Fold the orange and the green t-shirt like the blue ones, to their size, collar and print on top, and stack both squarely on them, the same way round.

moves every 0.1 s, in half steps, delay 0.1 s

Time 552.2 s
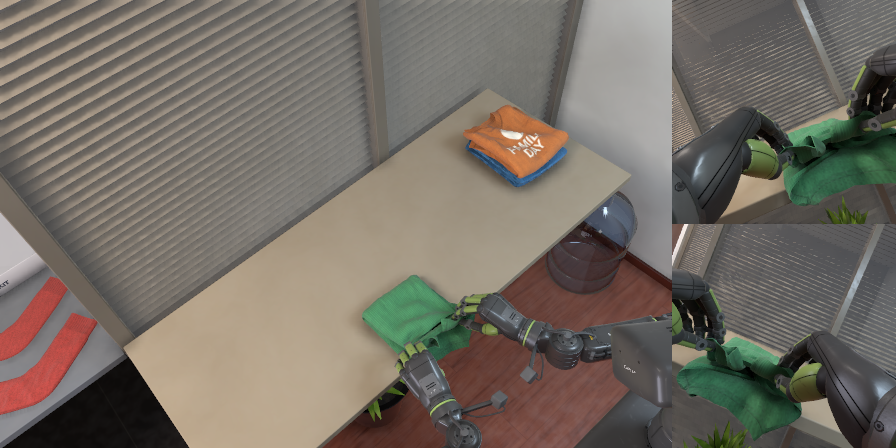C553 R536809414430564532457426553000t516543622i522558626m504557625r487551622l473554610e657799394 L512808394482564575543574448000t517457622i521442625m504444625r488449622l472447610e483788284

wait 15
R499492502 L498492501
R497484503498500499500 L497484503498500499500
R494474507497500497500 L494476507497500497500
R493470509497500497500 L491470508497500497500
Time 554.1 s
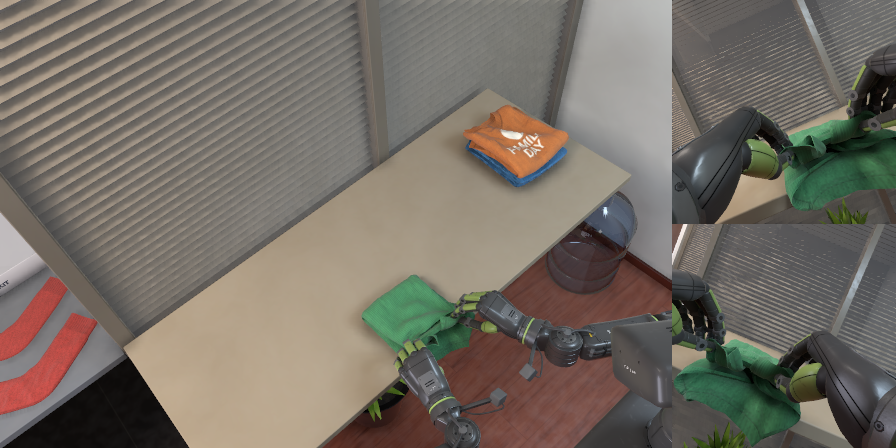C553 R536807414430564531457427553000t516543622i522558626m504557625r487551622l473554610e656799395 L511806394483564574543573447000t517457622i521442625m504445625r488449622l472447610e482788285

R491472510495500496500 L491470510495500496500
R490474512495500496500 L491476510495500496500
R493480510495500495500 L491482510495500495500
R493488509495500495500 L491486508495500495500
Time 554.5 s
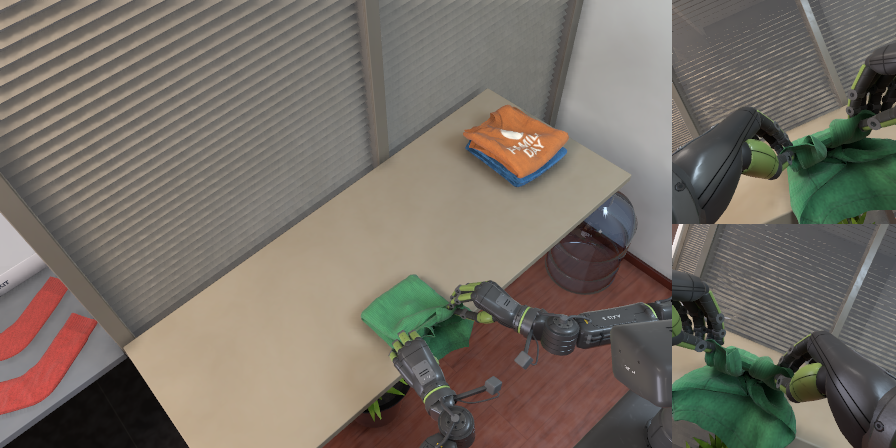C553 R533801417432567529455431556000t516543622i522558626m504557625r487551622l473554610e653796400 L509802397485568572545570444000t517457622i521442625m504445625r488449622l472447610e480785287

R494496507 L493494509
R494502507 L494504507
R494512507503500503500 L495514505503500503500
R497518503505500505500 L497520503505500504500e502504499
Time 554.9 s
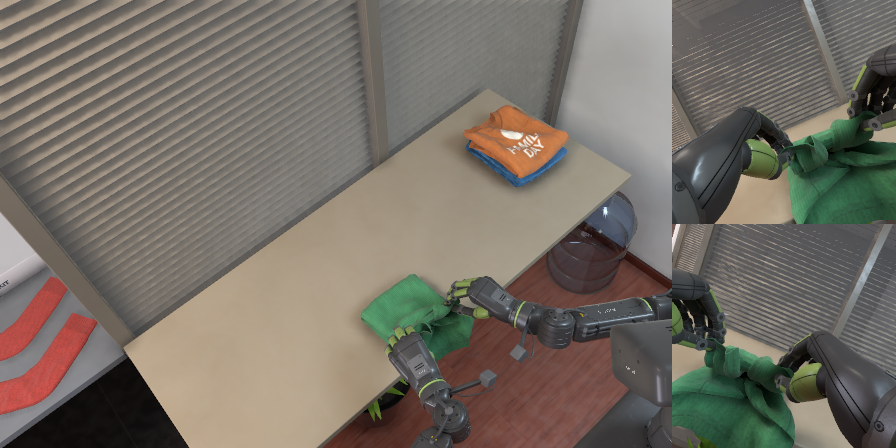C553 R532801419433569528454432557000t516543622i522558626m504557625r487551622l473554610e651795402 L507801399486569571546568443000t517457622i521442625m504445625r488449622l472447610e479784288

R500522500505500505500 L500522500505502504500e505506497
R503520497507500506500e506510485 L501520496505500505500
R504520495507500504500e506510485 L504520495507500506500
R504516495505500504500t500508497 L504516495507500506500
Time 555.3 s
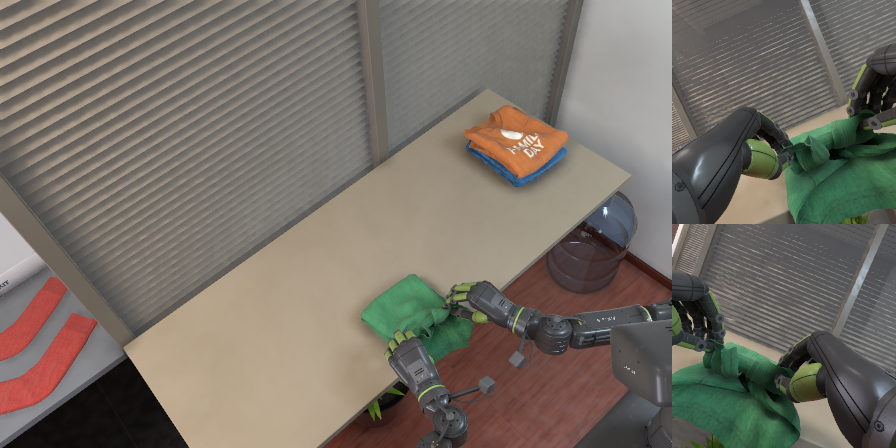C553 R532806419431565531456428554000t516543622i522558626m504557625r487551622l473554610e652798399 L507806399484566574544572446000t517457622i521442625m504445625r488449622l472447610e481786288

R504508495503500503500t500504499i499493498m500498500r500502500l499501500 L504510495t499495499i500507498m500502499r500498500l500498500
R504502495503500503500t499496501i499499499m500502500r500507500l500505500 L504502495502500501500t499504501i500501499m500497500r500493500l499493500
Rt499491502i500502500m500504501r500507499l501506500 L504498495502500501500t499509502i500498500m500495500l500490500
R503498497t499488501i500505499m500506500r500508500l500507500 Lt499511502i500495500m500494500r500492500l500491500
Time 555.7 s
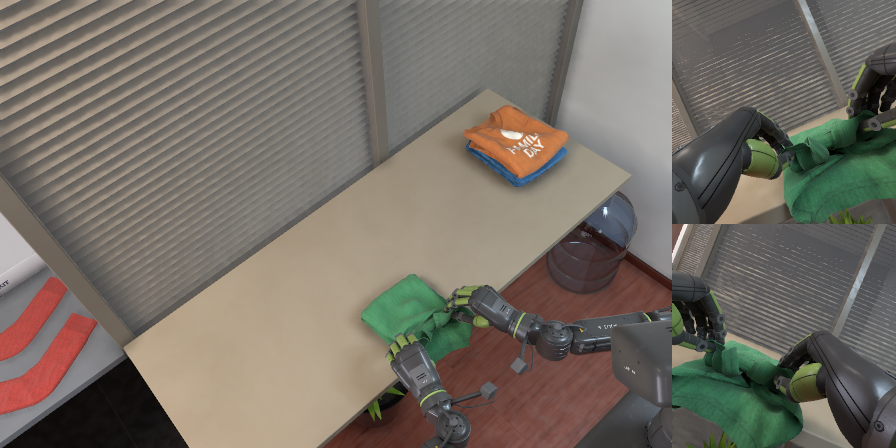C553 R532808418429563532458426552002t516541623i521558625m504558625r487556622l473557610e653799396 L508808399483563576542574448002t516459623i521443625m504443625r488445622l472443610e482788287

R505496495t499489501i500507500m500506500r500508500l500506499 L504498495t499510501i500493500m500494500r500492500l501494500
R505496495t500494500i500505500l499506500 L504498495i500495500m500495500r500493500l500495500
R506496493502500501500t500494500i500505500m500505500r500506500l500508500 L506496493501500502500t500506500i500494500m500495500r500493500l500494500
R507496491501500502500t500495500i500505500m500505500r500506500l500508500 L507496491m500495500r500495500l500494500
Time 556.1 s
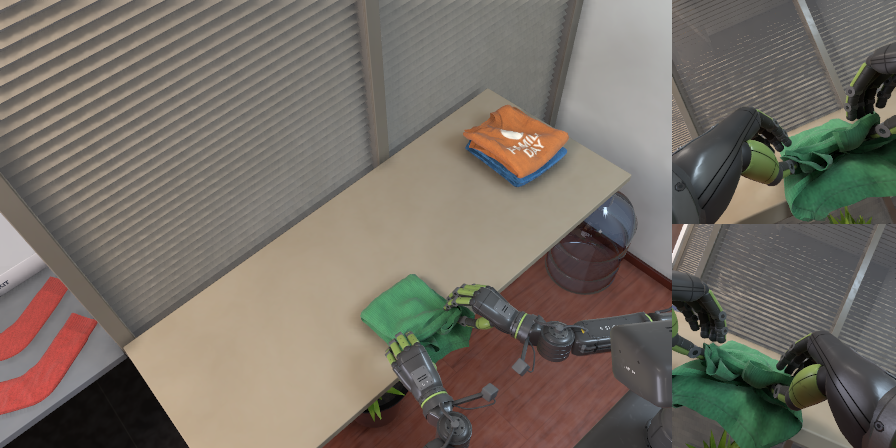C553 R533808418429563533458426552020t515529624i521564625m504564625r487564621l473565609e654799396 L508808398482563576542574448020t515471625i521436625m504436625r488436622l472434610e482788286

R509496490503500503500t500494500i500506500m500506500r500506500l500507500 L510498488503500503500t500506500i500494500m500494500r500494500l500494500
R510498486503500503500t500495500i500505500m500505500r500505500l499505500 L510496486t500505500l500495500
R513498485503500503500t500495500i500505500m500505500r500505500l500505500 L513496485503500503500t500506500i500494500m500495500r500494500l500495500
R513496483503500503500t500495500i500505500m500505500r500505500l500505500 L515496484505500504500t500505500m500496500l500496500
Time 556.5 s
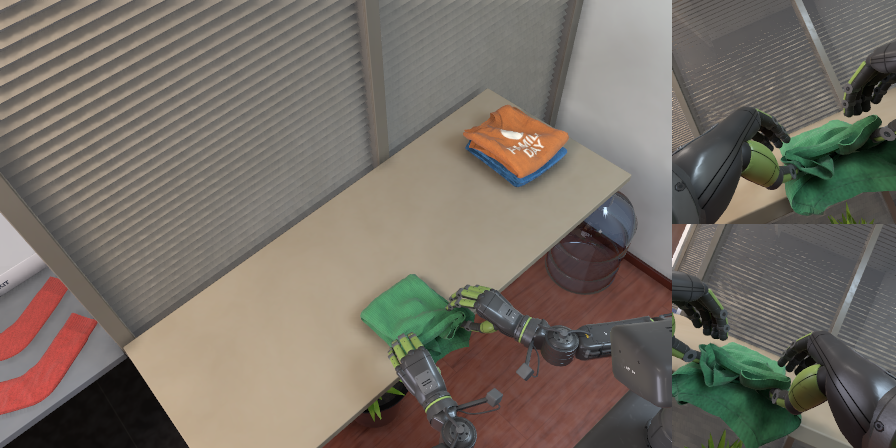C553 R535808416428561534459424550033t515523624i521571625m504571625r487572622l473573609e655800394 L510807396481561577541576450033t515477625i521429625m504429625r487429622l472427610e483789285

R513496483503500503500t500495500i500505500m500505500r500505500l500505500 L515498484t500505500i500495500m500495500r500495500l500495500
R515496484503500503500t500495500i500504500m500504500r500504500l500504500 L513496483504500501500t500505500i500496500m500495500r500496500l500495500
R512498487 L512498487r500497500
R507498490502500501500t501496500i500504500m500504500r500504500l500504500 L509498490501500502500t500505500i500496500m500496500r500495500l500496499
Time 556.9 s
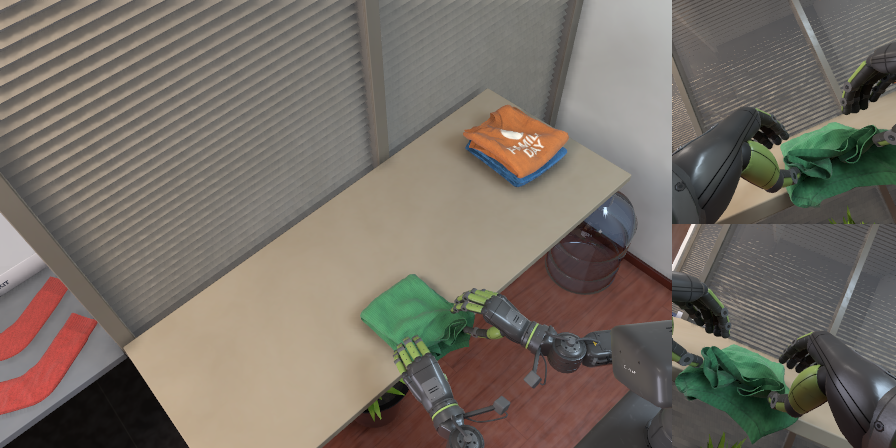C553 R537807412427558535461422548045t514517624i521577625m504577625r487578621l473579609e658801390 L512807392480558579539578452045t515483625i521423625m504423625r487423622l472420610e484790282

R504498493 L506498493501500502500
R506498493501500502500t500495500i500505500m500505500r500505500l500505500 L504500493501500502500t500505500i500495500m500496500r500495500l500496500
R511500491503500503500 L505500489503500503500i500496500m500496500e499498498
R514500487507500504500t500495500i500504500m500505500r500505500l500504500 L509500484505500504500t500505500i500495500m500495500r500496500l500496500
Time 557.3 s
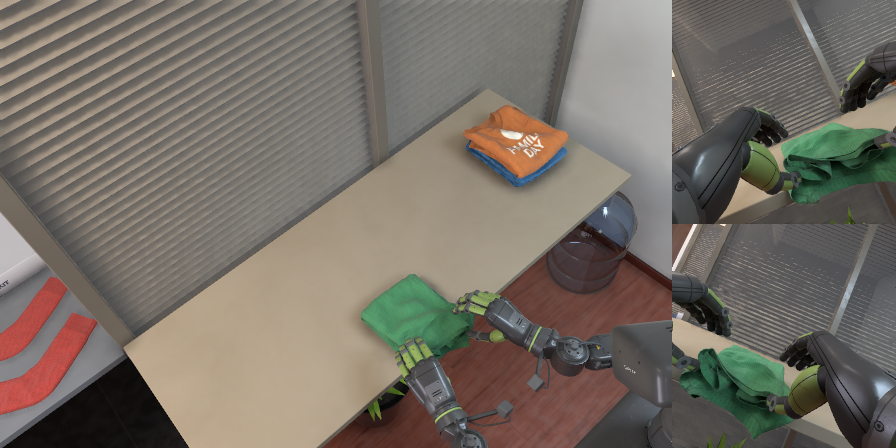C553 R538807411426557536462421547054t515512624i521582625m504582625r487582622l473585609e660801389 L513807391479557579538580453055t515488625i521419625m504419625r487417622l472415609e485791281

R515500485507500506500t500496500i500504500l500501500e514500487 L511502482507500506500i500496500m500496500r500496500l501499500
R515504485506500508500t500495500i500505500m500504500r500504500l500503500e512500487 L512504480509500507500t500505500i500495500m500495500r500495500l500496500
R514506487509500507500t500495500i500504500m500504500r500504500 L511504482509500507500t500504500i500496500m500496500r500496500l501497500
R514506487509500507500t500495500i500504500m500505500r500505500l500505499 L509506484509500507500t500506500i500495500m500495500r500495500l501497499
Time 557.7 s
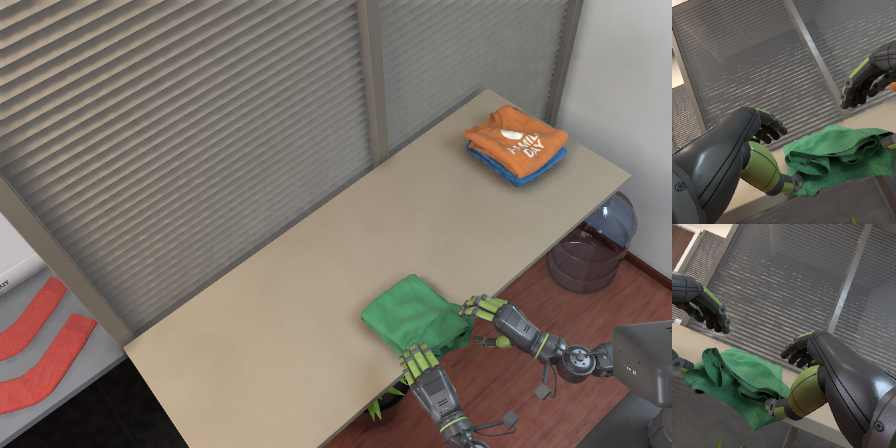C553 R541808408424552539465417543065t515507624i521587625m504587625r487587622l473589609e662801386 L515808387477552582535584457066t515493625i521413625m504413625r487412622l472411609e486791280

R512506489509500507500t500496500i500504500m500505500r500505500l500504498 L508508488509500507500i500496500m500496500r500496500l500496498
R509508492509500507500t500495500i500505500m500505500r500505500l500505498 L507508490509500507500t500506500i500494500m500494500r500494500l499493498
R506508493509500507500t500495500i500505500m500504500r500504500l499505498 L507508491509500507500i500496500l499494498
R504512495507500506500t500495500i500505500m500505500r500505500l499507497 L504510495509500507500t500505500i500495500m500495500r500495500l499493497
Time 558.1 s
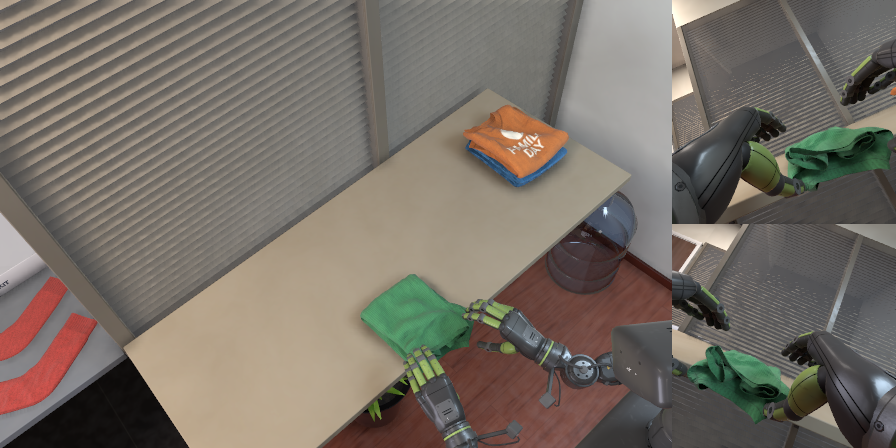C553 R543809407422546542469413538075t515502624i521592625m504592625r487593622l473591608e664801384 L517809385475546585531587462077t515499625i521407625m504408625r487407622l473409608e487793278

R503514497507500506500t500496500i500504500 L502514499507502506500
R502514499509500507500 L502514499507502506500
R501510498 L503508497m500499500
R501502498501500502500
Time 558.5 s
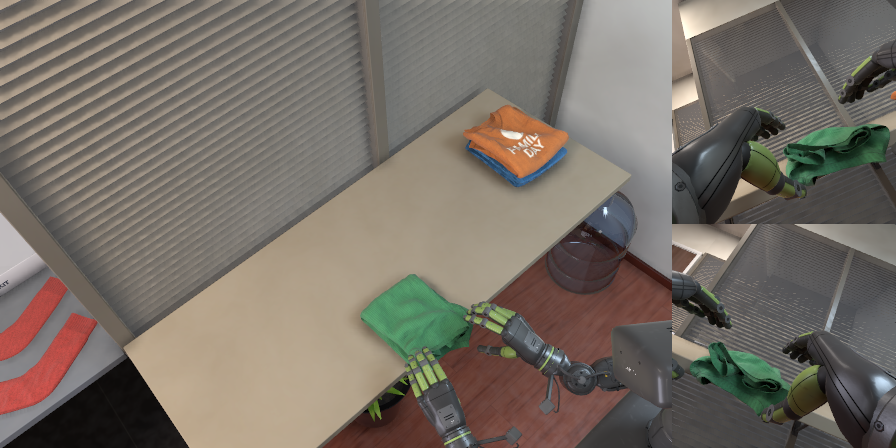C553 R544812406419539544473409532086t515496624i521598625m503597625r487598622l473596607e664802383 L517812385473539588526591467086t514504625i521402625m504403625r487402622l472403606e489794278

R501498498 L501500498
hold
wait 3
R502500501 L500500500
hold
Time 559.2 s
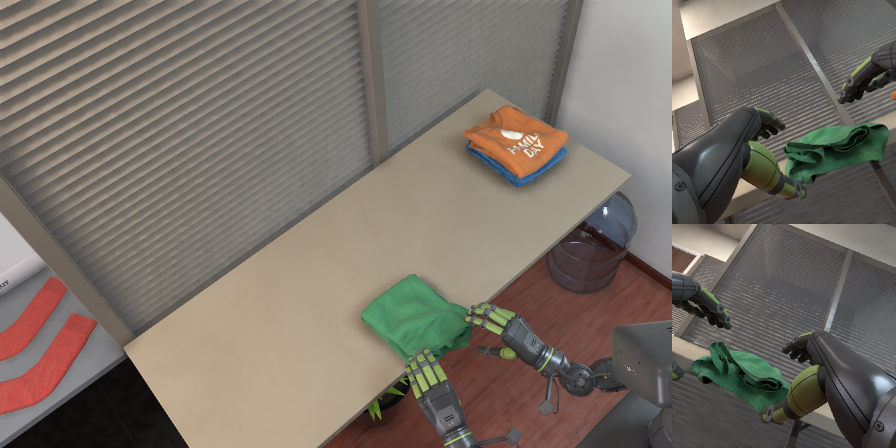C553 R544812406419539544474409532086t515496624i521598625m503597625r487598622l473596607e663802383 L517813385473539588526591467087t514504625i521402625m504402625r487402622l472403606e489795278

hold
R501498498
hold
R501502498502500501500t500497500i500503500m501504500r500503500l499505498 L501502498503500503500t501503500i500497500m500497500r500497500l500496498
R501512498505500504500 L501512498505500505500
R501518498507500506500t500495500i500504500m500505500r500506500l499506497 L501518496507500506500t500505499i500497500m500495500r500495500l500495497
